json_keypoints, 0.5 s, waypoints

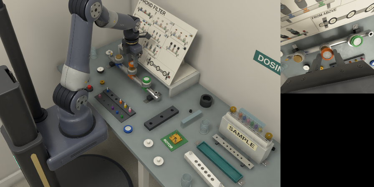R 459 125 929, -1 -1 -100, -1 -100 1, 41. Base. Camera -233 -850 1892, 43 57 -70, 79 -61 -1
{"arm": {"points": [459.9, 127.0, 1048.7, 459.6, 155.9, 928.3, 459.0, 94.6, 929.2]}, "base": [0.0, 0.0, 0.000]}

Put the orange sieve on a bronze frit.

{"arm": {"points": [463.2, 133.5, 1043.2, 462.9, 162.0, 923.0, 463.0, 103.6, 923.3]}, "base": [-0.2, 0.0, 0.000]}
